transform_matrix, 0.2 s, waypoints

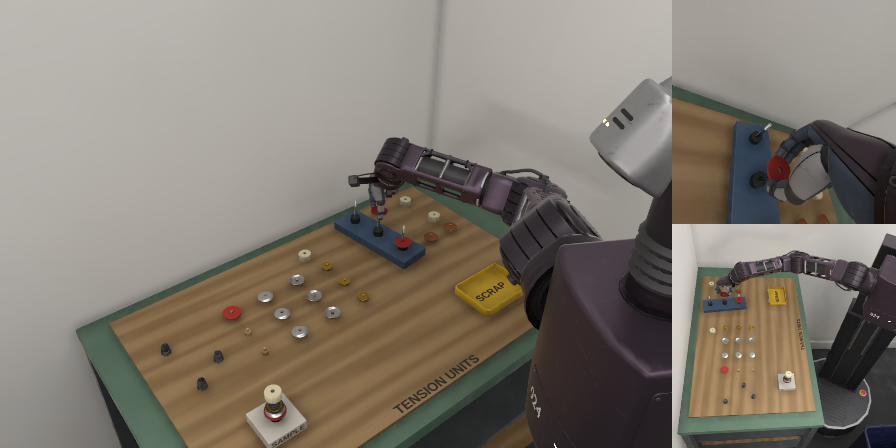R 173 -701 95, 0 0 -100, -1 -100 0, 27, tips 12 19 104, 20 58 105, 5 60 105, -9 35 47, -18 35 43. Base. Camera 377 370 837, -8 -81 -58, -99 12 -2
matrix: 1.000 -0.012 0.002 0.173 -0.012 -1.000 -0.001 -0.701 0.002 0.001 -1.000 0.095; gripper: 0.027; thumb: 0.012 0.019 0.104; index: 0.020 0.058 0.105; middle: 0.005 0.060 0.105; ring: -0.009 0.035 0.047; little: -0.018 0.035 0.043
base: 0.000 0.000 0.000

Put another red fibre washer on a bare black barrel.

matrix: 1.000 -0.012 0.001 0.172 -0.012 -1.000 -0.001 -0.701 0.001 0.001 -1.000 0.090; gripper: 0.012; thumb: 0.013 0.034 0.101; index: 0.019 0.052 0.103; middle: 0.005 0.051 0.102; ring: -0.008 0.035 0.048
